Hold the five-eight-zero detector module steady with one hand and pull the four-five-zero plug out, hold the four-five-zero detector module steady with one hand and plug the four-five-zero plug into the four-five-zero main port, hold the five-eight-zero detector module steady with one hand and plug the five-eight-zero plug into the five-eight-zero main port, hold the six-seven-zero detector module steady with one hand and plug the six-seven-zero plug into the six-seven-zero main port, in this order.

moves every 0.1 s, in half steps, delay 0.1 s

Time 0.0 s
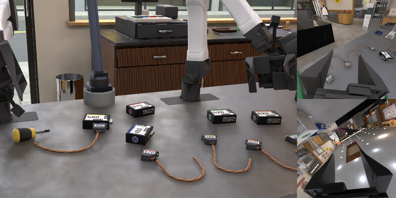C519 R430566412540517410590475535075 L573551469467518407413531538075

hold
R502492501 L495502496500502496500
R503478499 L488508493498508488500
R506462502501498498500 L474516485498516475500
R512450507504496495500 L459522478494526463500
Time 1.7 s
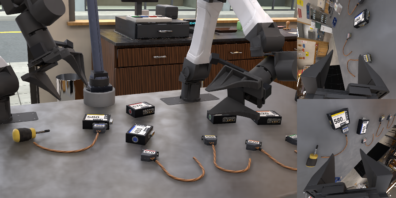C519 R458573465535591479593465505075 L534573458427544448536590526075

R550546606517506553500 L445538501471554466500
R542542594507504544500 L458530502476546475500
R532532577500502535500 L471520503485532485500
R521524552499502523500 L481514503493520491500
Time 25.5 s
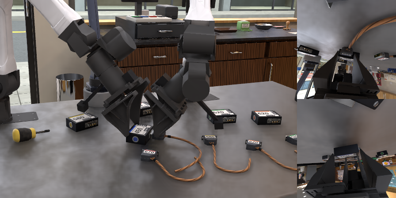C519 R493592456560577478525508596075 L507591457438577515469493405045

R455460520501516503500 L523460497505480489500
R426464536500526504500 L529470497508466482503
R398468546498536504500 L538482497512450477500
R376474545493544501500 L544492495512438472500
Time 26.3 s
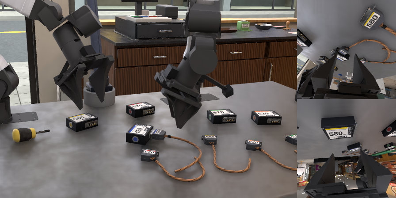C519 R461580467549572451562511578075 L520585455458590494529507405048

R446498499489518489500 L545502497500422485500
R469500496493510495500 L545502495497420488500
L545502495495420491500
L543502496492422494500
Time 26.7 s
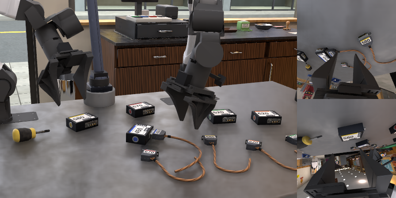C519 R452579467549565442570510571075 L528586455474594477573503431048

R494504499 L544502499489420495500
R494504499500502500500 L542504498486424498500
L538504497484430502500
L531504498486444503500
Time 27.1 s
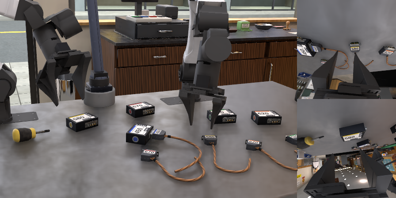C519 R452579467549565442570510571075 L536587454492592462597498475048

L522502499488458502500
L514500497493474501500
hold
hold
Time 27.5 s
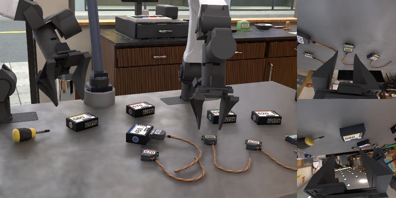C519 R452579467549565442570510570075 L540587454501590456600498499048

hold
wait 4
L505514493500498500500
L507528490
L507538490503498499500
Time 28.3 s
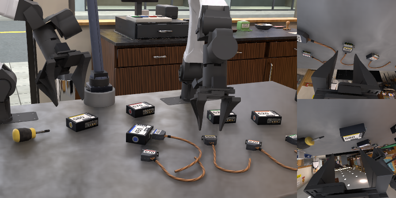C519 R452579467549565442570510570075 L540589453501590456600499500048

L504536495
L503530499
L502522501
L502514501
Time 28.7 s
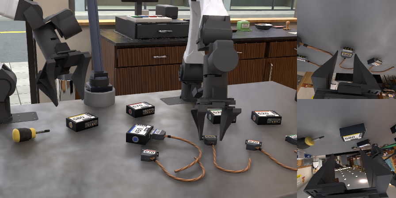C519 R452579467549565442570510570075 L540594452502590456600498500048

hold
hold
L503504503502498501460
L503506503502498501460
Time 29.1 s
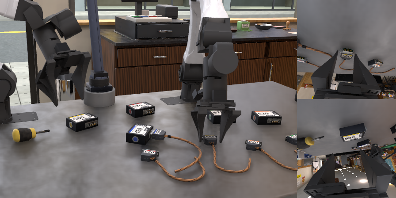C519 R452579467549565442570510570075 L540595452502590456600499500034

L501506503503500499466
L501504503501500498500
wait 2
L503490499500500500500
L500474496498500499500
L495458496
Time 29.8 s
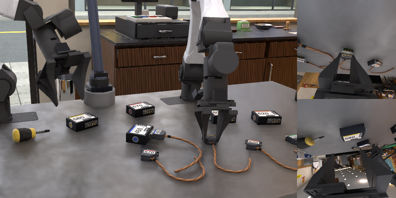C519 R452579467549565442570510570075 L540594452501590457600498500030

L493448497497496501500
L481448505500486504500
L470456515505474509500
L455470529511460511500
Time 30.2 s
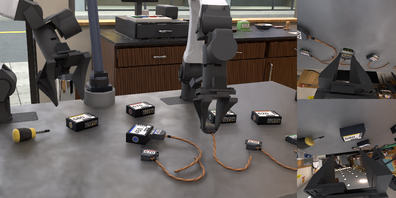C519 R452579467549565442570510570075 L537586454503591459600501509030

L444482539514446513500
L433494550515438511500
L432502553513434505500
L435504551508436501500
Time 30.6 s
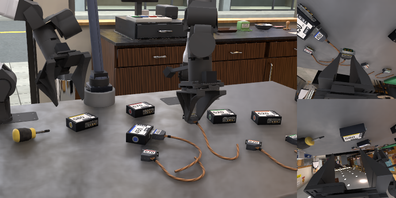C519 R452579467549565442570510570075 L525585463510595471589505546030

L438504550504436500500
L438504548502438496500
L441508547499442493500
L447512547495446491500
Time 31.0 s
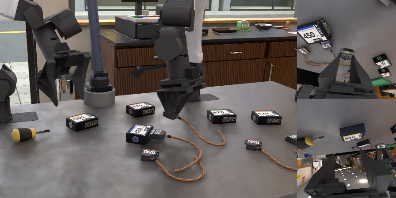C519 R452579467549565442570510570075 L512586472521596480563503577030

L453518545494450489500
L459524535491458490500
L467530525491468492500
L480536516493480495500
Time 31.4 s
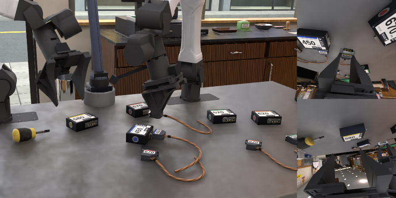C519 R452579467549565442570510571075 L504590479531593482539504592030

L492536509497490497500
L496532505
L499526502
L500518500
